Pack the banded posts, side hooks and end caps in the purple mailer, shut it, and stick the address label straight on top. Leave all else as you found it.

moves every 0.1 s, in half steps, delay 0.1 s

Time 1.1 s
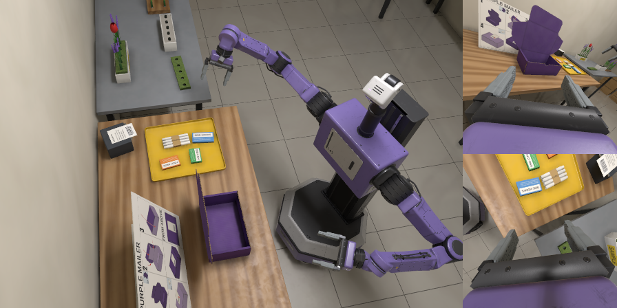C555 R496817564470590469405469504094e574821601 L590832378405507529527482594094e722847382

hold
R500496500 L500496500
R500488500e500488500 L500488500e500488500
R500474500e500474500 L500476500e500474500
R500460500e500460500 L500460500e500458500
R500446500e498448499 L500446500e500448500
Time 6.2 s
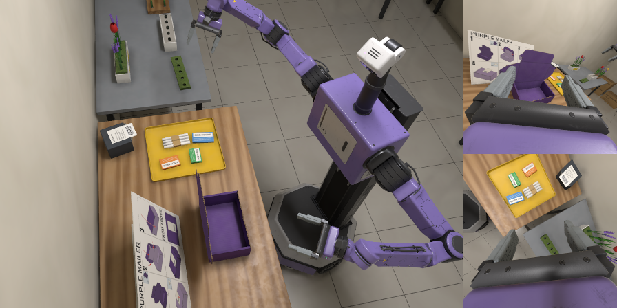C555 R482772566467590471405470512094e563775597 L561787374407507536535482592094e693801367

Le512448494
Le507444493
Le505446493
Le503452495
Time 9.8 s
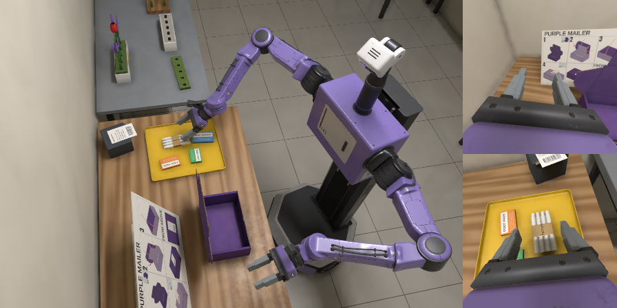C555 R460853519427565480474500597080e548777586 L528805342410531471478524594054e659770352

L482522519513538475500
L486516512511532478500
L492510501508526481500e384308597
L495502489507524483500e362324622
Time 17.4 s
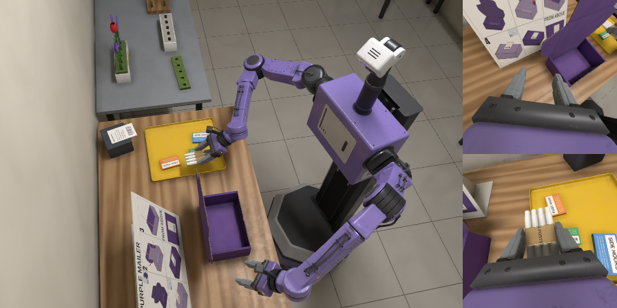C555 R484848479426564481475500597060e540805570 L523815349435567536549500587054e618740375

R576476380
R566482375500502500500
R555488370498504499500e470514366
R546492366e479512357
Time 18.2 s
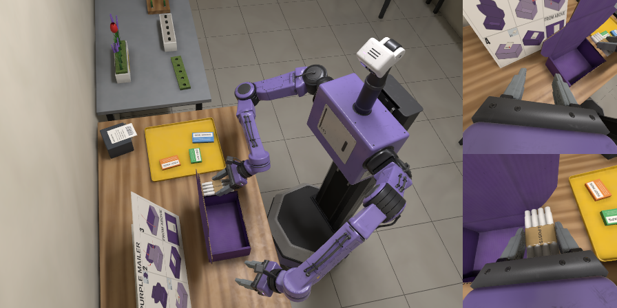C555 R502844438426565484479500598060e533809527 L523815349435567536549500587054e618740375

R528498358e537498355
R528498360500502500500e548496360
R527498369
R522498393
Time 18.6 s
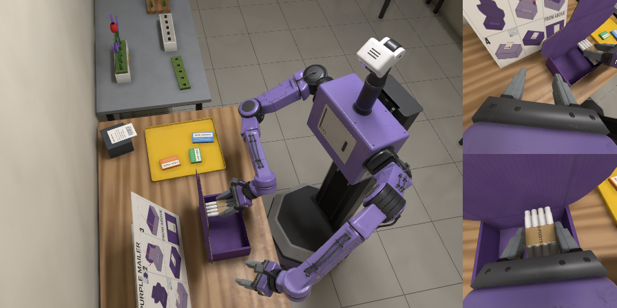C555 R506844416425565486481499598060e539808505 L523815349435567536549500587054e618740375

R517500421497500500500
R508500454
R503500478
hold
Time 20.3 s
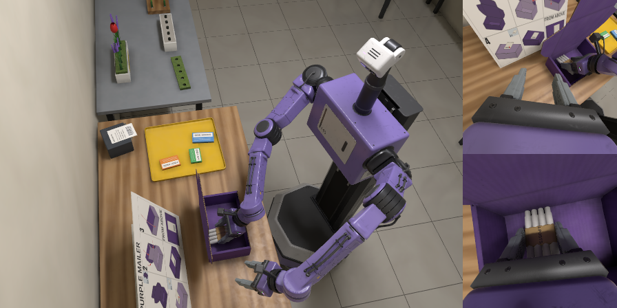C555 R505866402448585491482500598060e553811488 L523815349435567536549500587054e618740375

R499532502
R498524503501500496514
R496514502
hold
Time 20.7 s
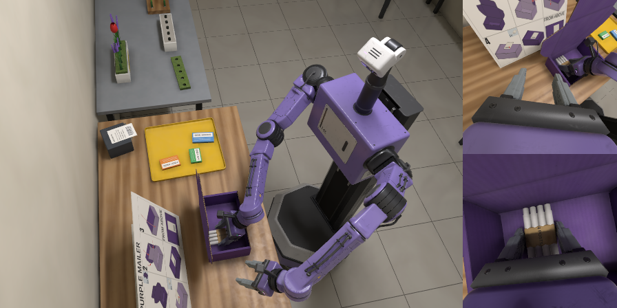C555 R505870402449585491482500598074e554812488 L523815349435567536549500587054e618740375

hold
hold
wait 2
R500486500
R502466501
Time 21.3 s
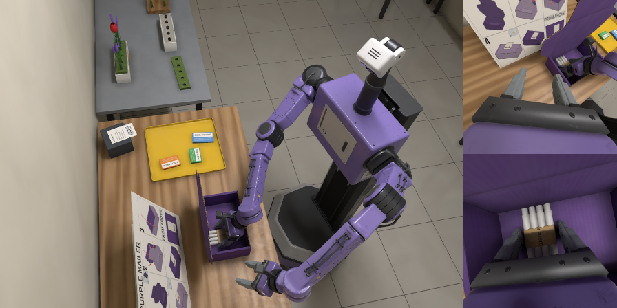C555 R505870402450586491482500598074e554812488 L523815349435567536549500587054e618740375

R506428502e478486514
R509398504e468472517
R510384517499502502500
R507388535500502503500
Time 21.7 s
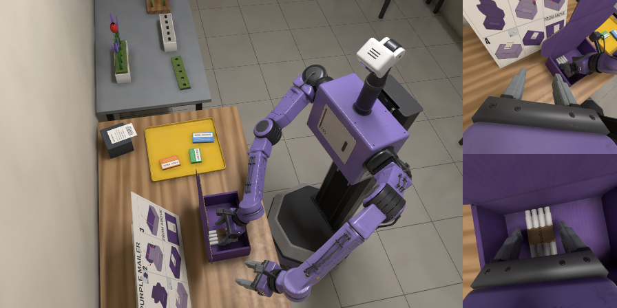C555 R506859402449586490482501598074e549809491 L523815349435567536549500587054e618740375

R500414569501502506500
R493442600500502507500
R485466629500504510500
R481480644500504510500e443510639
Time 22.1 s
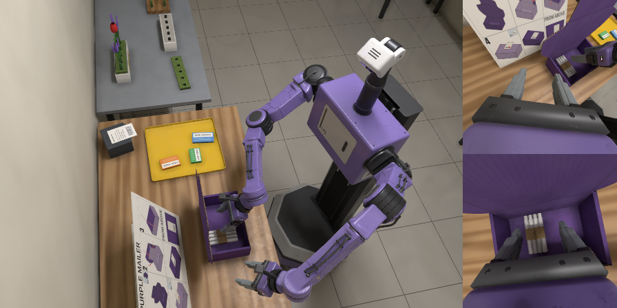C555 R506846413446584490483501599074e539807504 L523815349435567536549500587054e618740375

R481488651500506510500
R483492652500506510500
R483494652499506512500
R480498653499504512500
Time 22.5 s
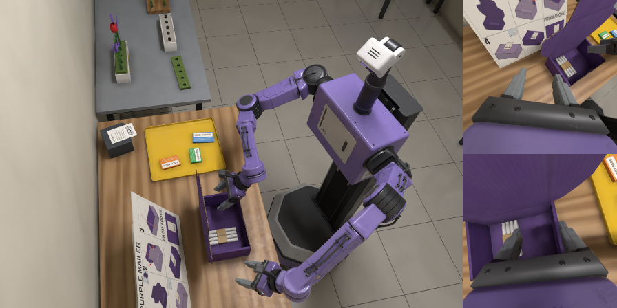C555 R503843436441580491485501599074e533808527 L523815349435567536549500587054e618740375

R480504653500504510500
R480508653500504510500e516502646
R480514653501504508500e529500646
R478518651501504508500e542498645
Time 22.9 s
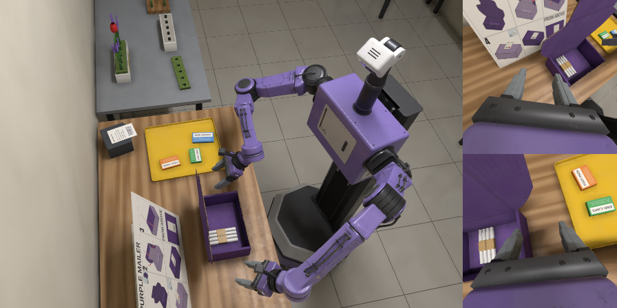C555 R499844459436577491487501599074e534808551 L523815349435567536549500587054e618740375

R478520651501504508500
R479522650500504507500
R479522650500504507500
R481522648500504507500
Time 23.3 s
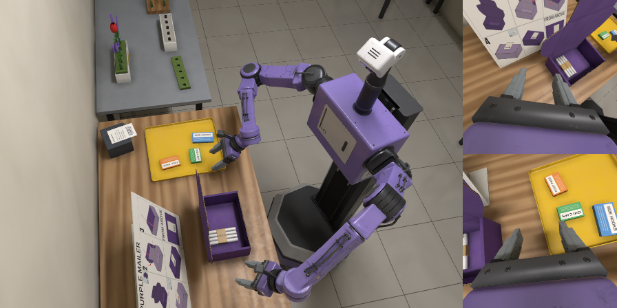C555 R496847483433574492489500599074e543805573 L523815349435567536549500587054e618740375

R481522648499504509500
R479522647499502509500
R480522645500502507500
R480520638500502507500
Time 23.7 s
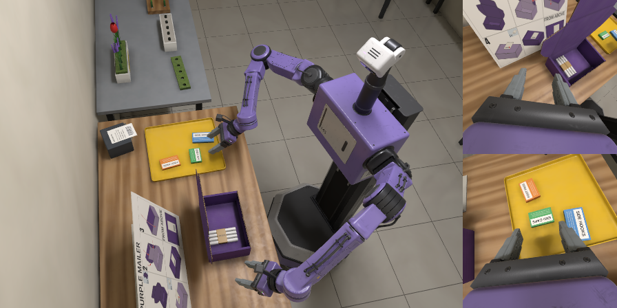C555 R492850506429570493490501600074e555794591 L523815349435567536549500587054e618740375

R485516614501502506500
R490512583499502504500
R494506550
hold
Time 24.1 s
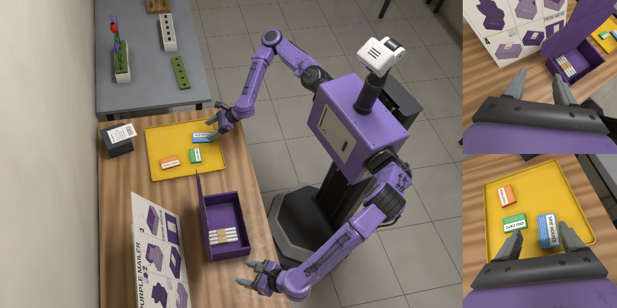C555 R490853523427568493491501600074e564785598 L523815349435567536549500587054e618740375

hold
hold
hold
hold
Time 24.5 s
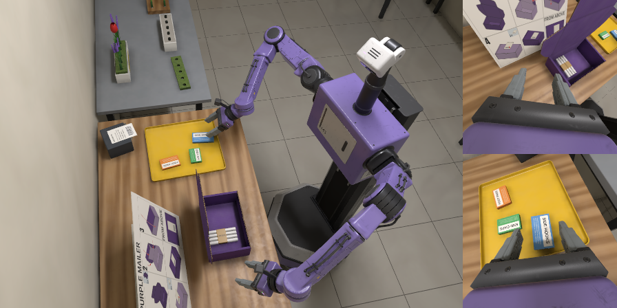C555 R490853525427568493491501600074e564784599 L523815349435567536549500587054e618740375

R496510499
R490522497
R477544494500502500500
R469560492500504500500
R467570491500504500500
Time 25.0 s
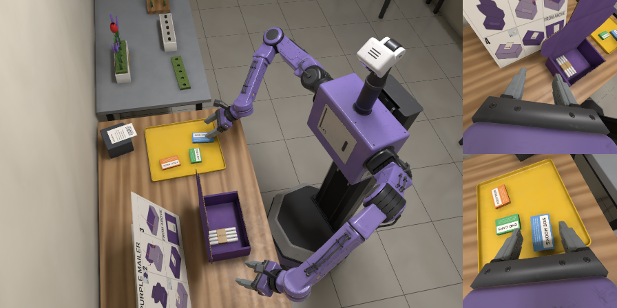C555 R488857525427568494492501600074e562788597 L523815349435567536549500587054e618740375

R470568494500504500500
R478556497e484542481
R487542498
R496526499
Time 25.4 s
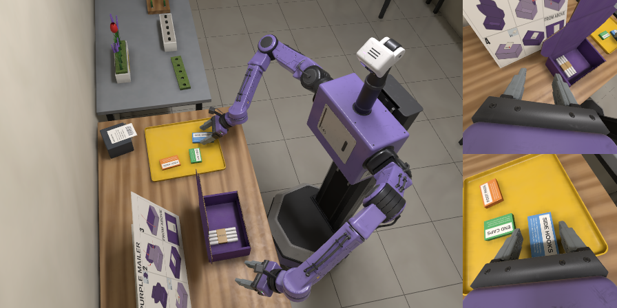C555 R483867524427568495494501600074e558794593 L523815349435567536549500587054e618740375

hold
hold
hold
hold
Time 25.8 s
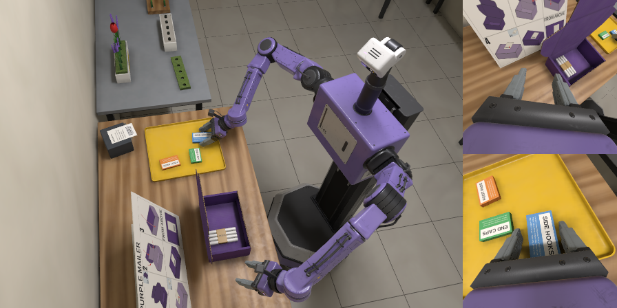C555 R483869523426567495494500600074e558795593 L523815349435567536549500587054e618740375

R499508502500500497460
R500508500500500497460
R500508500500500497460
R500508500500500497490
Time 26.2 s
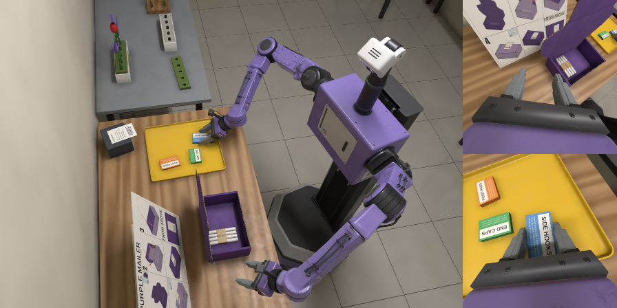C555 R483869524426567495494500600053e558795593 L523815349435567536549500587054e618740375

R500508500500500497490
R500508500500500497490
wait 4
R500488500
R502468497
R507442480
R516426457
R527432421500498503500
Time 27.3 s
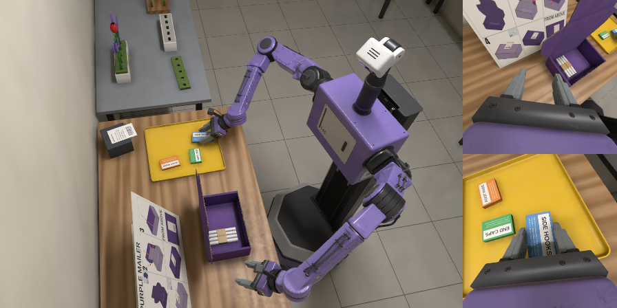C555 R483864522427568495494500600053e558793594 L523815349435567536549500587054e618740375

R538446392
R543458371500496500500
R545462360500496500500e442568422
R548464357500496500500
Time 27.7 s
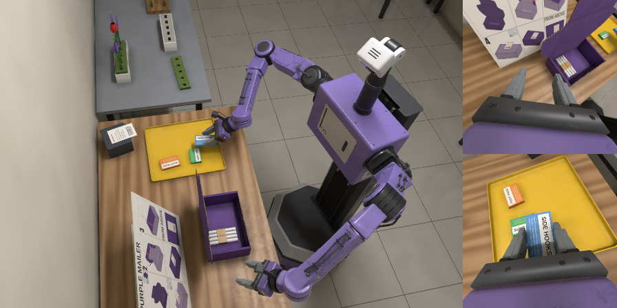C555 R488855506427568494493500600053e551800586 L523815349435567536549500587054e618740375

R550464357500496500500
R549464358500496500500
R548466357500496500500
R541468355500496500500
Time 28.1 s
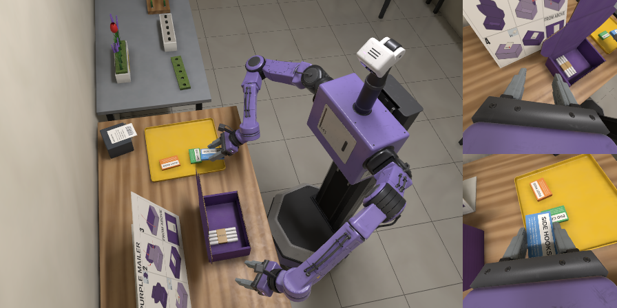C555 R496850484427568493491500600053e541809569 L523815349435567536549500587054e618740375

R538472353500494500500e455522360
R529478352500494500500
R523484350500494500500
R514488348499494502500
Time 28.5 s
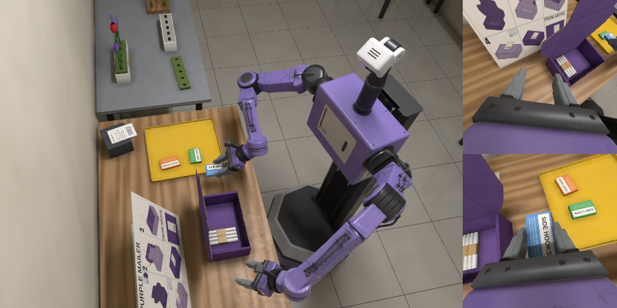C555 R501846461427568492488500599053e534811546 L523815349435567536549500587054e618740375

R507492348497492500500
R503496350497492500500e511508363
R501498356497492500500e521508370
R500500382e524506394
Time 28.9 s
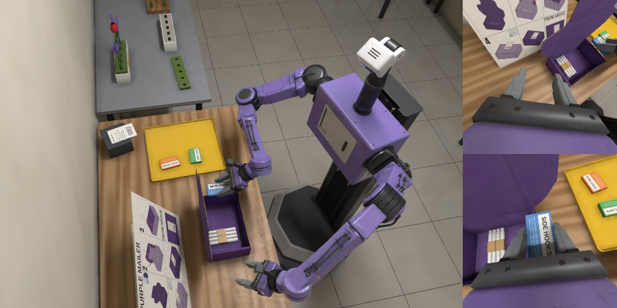C555 R502845437428568489485500599053e535812524 L523815349435567536549500587054e618740375

R499500411499494502500e521502422
R500500448
hold
R497500493
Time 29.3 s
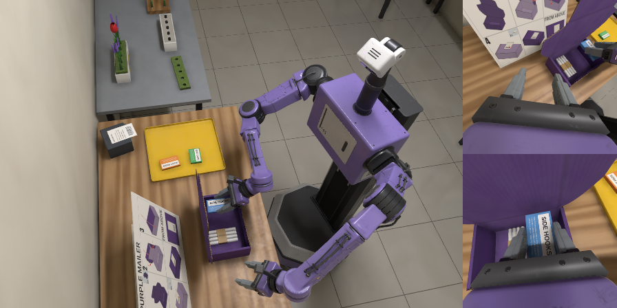C555 R503845423428568487483500598053e538812514 L523815349435567536549500587054e618740375

hold
hold
R500500500
R500502500501500498500
R497512500502500494500
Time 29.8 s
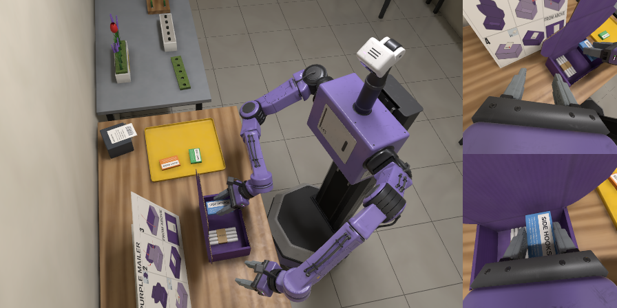C555 R502845422428568487482500598053e538812514 L523815349435567536549500587054e618740375

R496528499503500490500
R490556497502500480500
R488578496504500473500
R486590495505500469500
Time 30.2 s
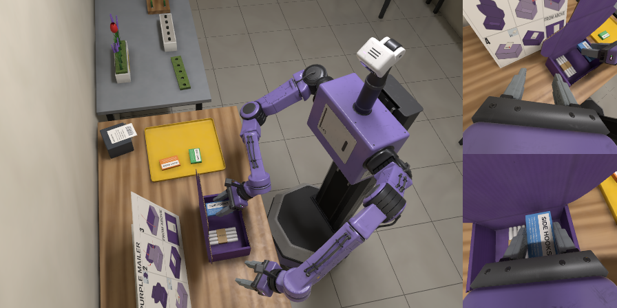C555 R501850422432573488482500598053e539814512 L523815349435567536549500587054e618740375

R488590496505500472500
R491578496502500480500
R494566498502500487500
R497552500e519526494
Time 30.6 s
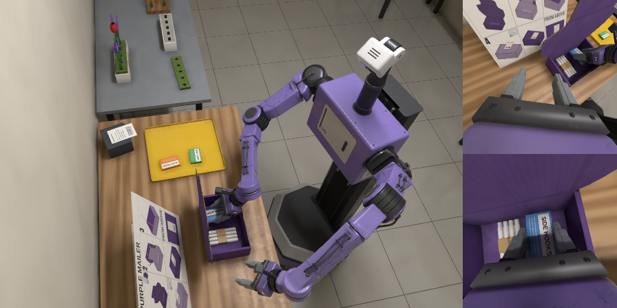C555 R499863421443582490483500598053e542818510 L523815349435567536549500587054e618740375

R499540502500500497500
R499526502
R499518502501500498516
hold
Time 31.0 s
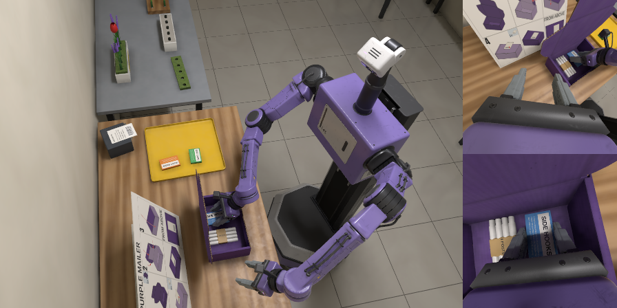C555 R500869421444582490482500598056e544821509 L523815349435567536549500587054e618740375

hold
hold
R500502500500500500500
hold
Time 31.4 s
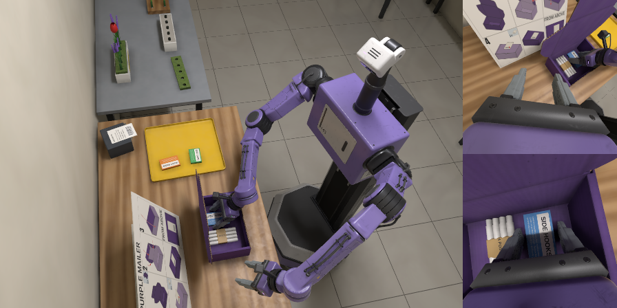C555 R499870421445583490483500598070e545821509 L523815349435567536549500587054e618740375

hold
R500486500
R503466500
R506430502
R509400504
R511380508500498500500
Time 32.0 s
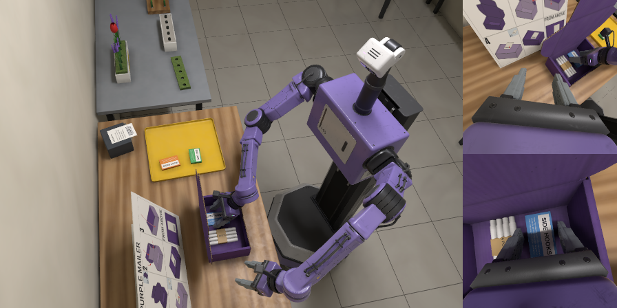C555 R500864421445583490482500598070e542817510 L523815349435567536549500587054e618740375

R512376518500494497525
R508398545502482494500
R502424573503468490500e465480591
R498446596504458488500e471494620
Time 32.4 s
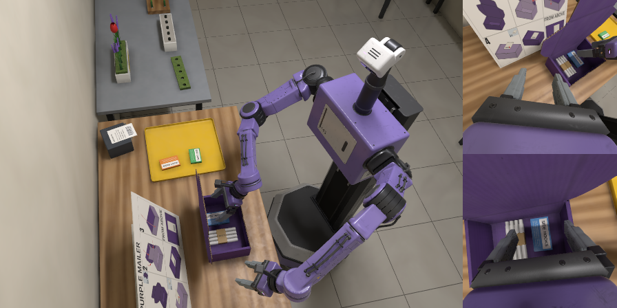C555 R501846425447584487477500597094e536810517 L523815349435567536549500587054e618740375

R494456611504454488500e480498635
R492460622502452487500e490496645
R489462630501454488500e502496649
R484466636500462493500
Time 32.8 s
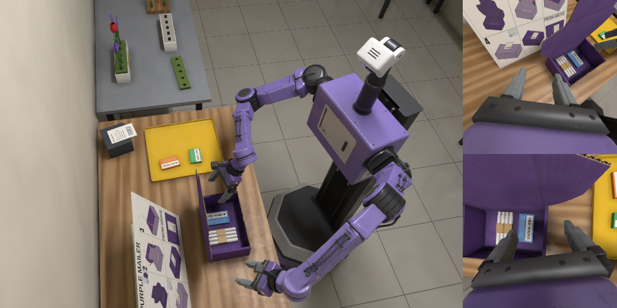C555 R500839442457587476454502589094e533810539 L523815349435567536549500587054e618740375

R479474640497470498500
R471488641494484505500e536474653
R464504641492498511500e546460653
R460526636493514517500e554462639
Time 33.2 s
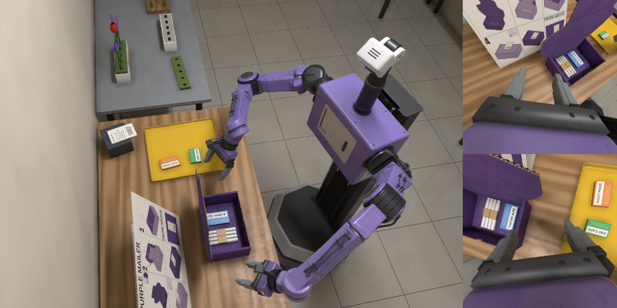C555 R497835463461587468441504581094e538807563 L523815349435567536549500587054e618740375

R457542626492526521500e557464617
R458554610493534524500e553472591
R458558598491540526500
R461558585491542526500
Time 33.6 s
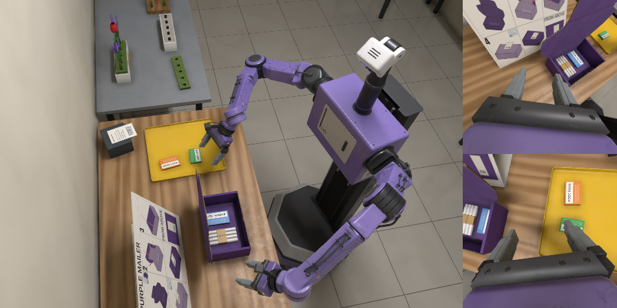C555 R490841483447580471453501588094e546803580 L523815349435567536549500587054e618740375

R463556577491542526500
R467550567493538524500
R472544556494534523500
R482530539497524515500
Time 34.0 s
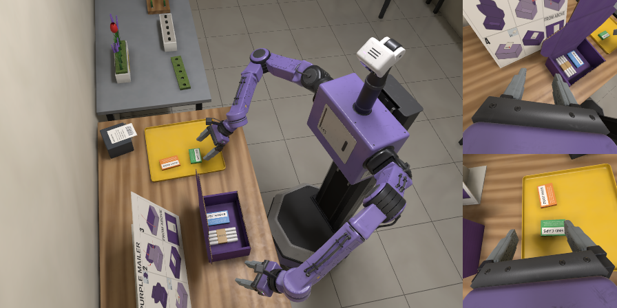C555 R484850495432571481473501596094e551803584 L523815349435567536549500587054e618740375

R489516522499514509500
hold
hold
hold
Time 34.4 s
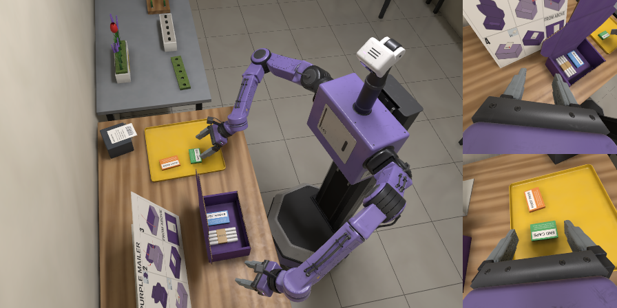C555 R482853499427567486481500598094e551804584 L523815349435567536549500587054e618740375

hold
R496510499
R488522499
R475544497
R465562495
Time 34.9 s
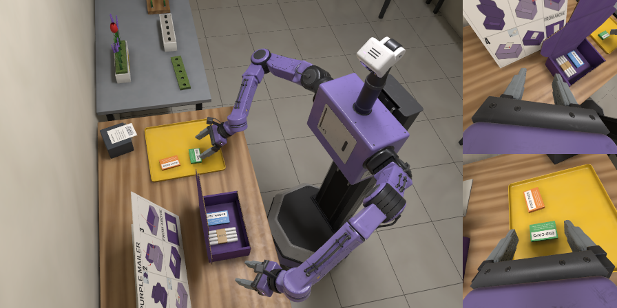C555 R481855498427567486481500598094e551805583 L523815349435567536549500587054e618740375

R462570495
R466568496e497538476
R477556498
R487542498
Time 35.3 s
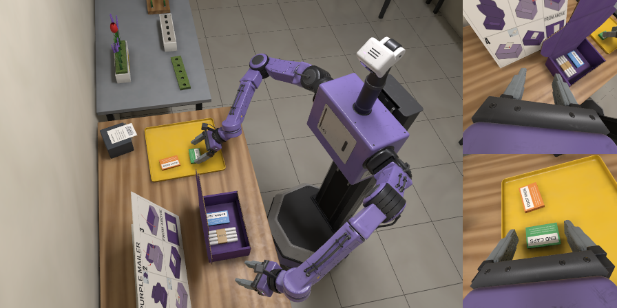C555 R475865498427567486481500598094e550810579 L523815349435567536549500587054e618740375

R494526498
hold
hold
hold
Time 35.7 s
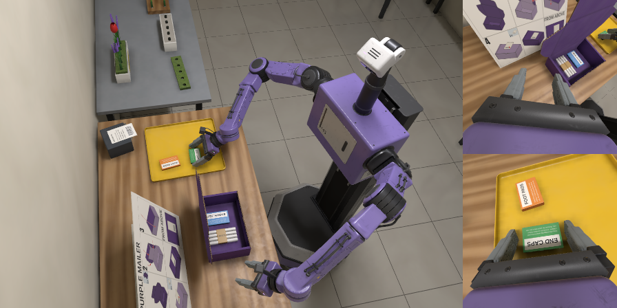C555 R474869497426566486481500598094e550812579 L523815349435567536549500587054e618740375

hold
R500506500500500497460
R502506501500500497460
R502506501500500497460
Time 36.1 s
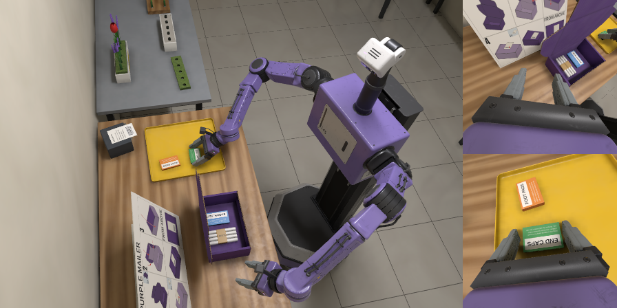C555 R474869497427566486481500598074e550812578 L523815349435567536549500587054e618740375

R500506500501500498490
R500506500501500498490
R500506500500500500490
hold
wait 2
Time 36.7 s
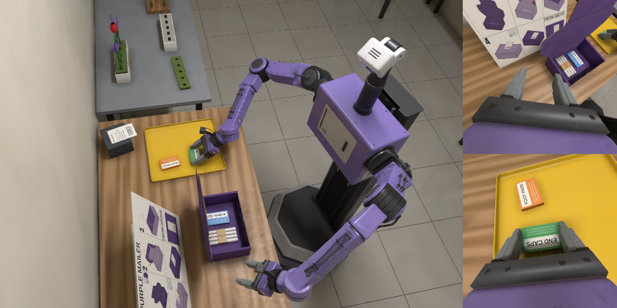C555 R474869497426566486481500598073e550812579 L523815349435567536549500587054e618740375

R500506500500500497500
hold
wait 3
R500490500
R501472498
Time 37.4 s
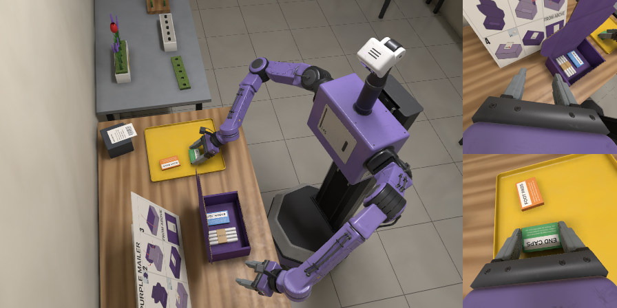C555 R474869497427566486481500598073e550812579 L523815349435567536549500587054e618740375

R506446487
R515428472
R530430440
R544442414e472518450
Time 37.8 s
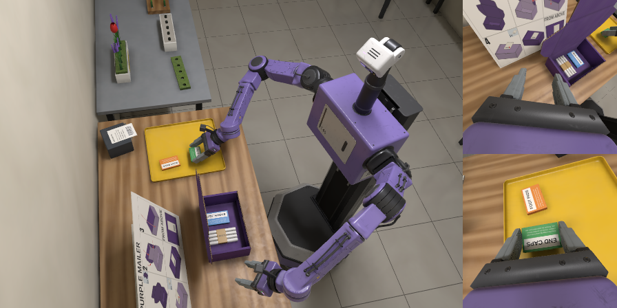C555 R476860494427567485481501598073e548809578 L523815349435567536549500587054e618740375

R553454391e467530430
R557460381e463532415
R560462378e461526403
R562462378e461520396
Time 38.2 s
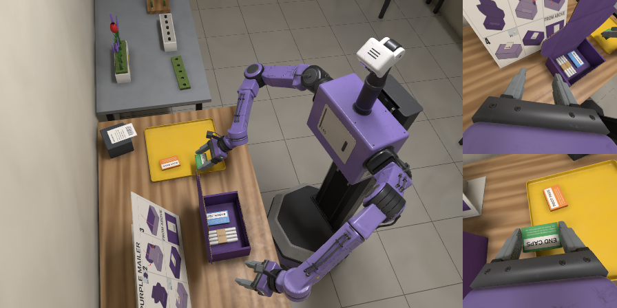C555 R484853476427567486481500598073e542814566 L523815349435567536549500587054e618740375

R562462378e464514388
R561464376e467508381
R555468375500502500500e470502376
R549472373e478498372
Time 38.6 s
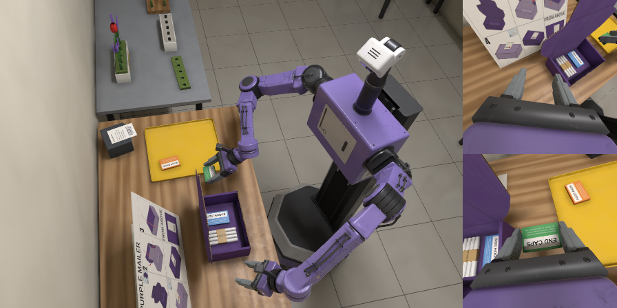C555 R494847457427567486481500598073e537816548 L523815349435567536549500587054e618740375

R539480369e487496366
R532486366e498494364
R523492367e509494367
R519494373e519494373
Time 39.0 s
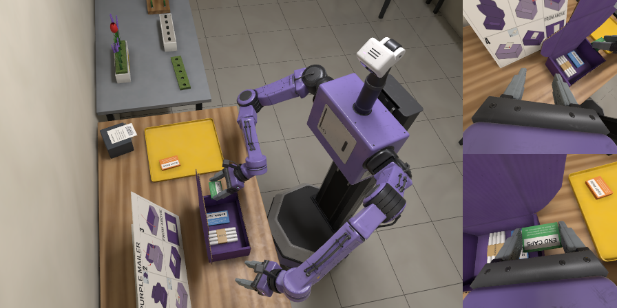C555 R499845436427567487483500598073e536815527 L523815349435567536549500587054e618740375

R514498397
R510498424
R507500456
hold
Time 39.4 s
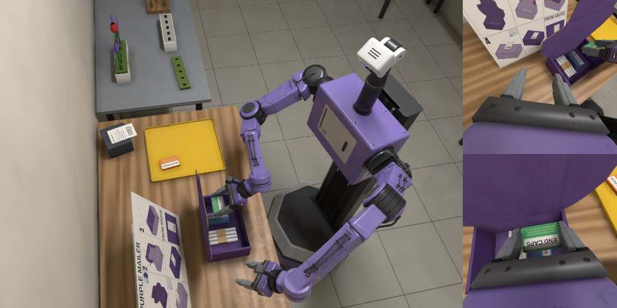C555 R501844422427567487482500598073e539814513 L523815349435567536549500587054e618740375

hold
hold
hold
R496518499501502496500
R491538499501502491500
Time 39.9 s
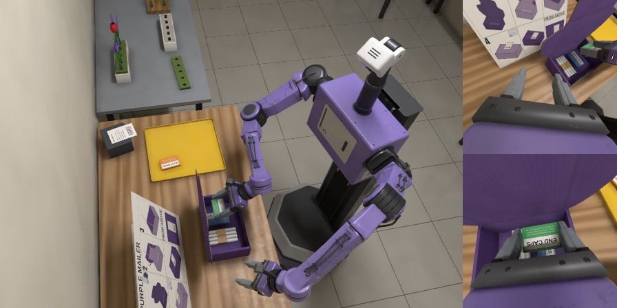C555 R501845421427567486482500598073e539814512 L523815349435567536549500587054e618740375

R487568498503500485500
R483590496503500482500
R486592495503500482500
R490582497
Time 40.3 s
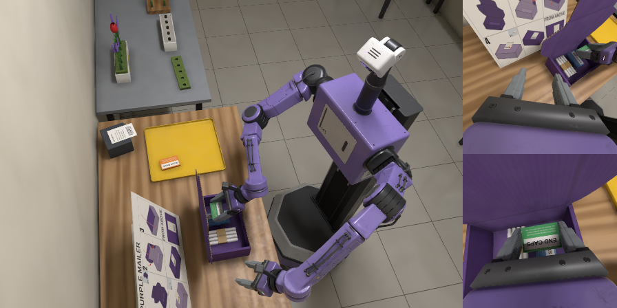C555 R499855421432573488483500599073e542818511 L523815349435567536549500587054e618740375

R494564498500498493500
R498550499e517526497
R500532500
R500518500500500500516
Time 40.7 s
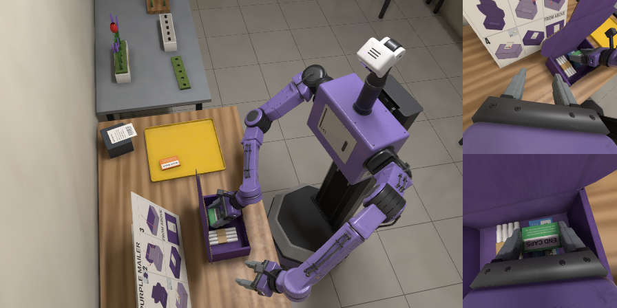C555 R498865420435575488482500598073e545822510 L523815349435567536549500587054e618740375

hold
hold
R500500500
hold
